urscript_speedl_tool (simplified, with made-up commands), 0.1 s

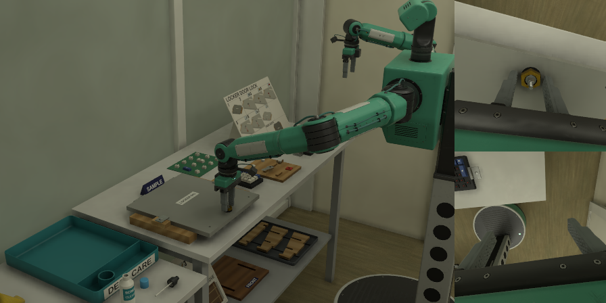R 571 700 2651, -1 100 0, 46 1 89, 110. L 3 960 1818, 0 100 0, -48 0 -88, 39. Base. Camera 1887, 0 38 92, 100 0 0

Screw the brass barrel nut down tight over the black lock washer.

right: speedl(in_tool([0.000, 0.000, 0.000, 0.00, 0.00, 0.00]), a=5)
right: rq_move(0)
left: speedl(in_tool([0.000, 0.000, 0.000, -0.01, -0.02, -2.08]), a=5)
left: rq_move(164)
set_base([0.000, 0.000, 0.00])
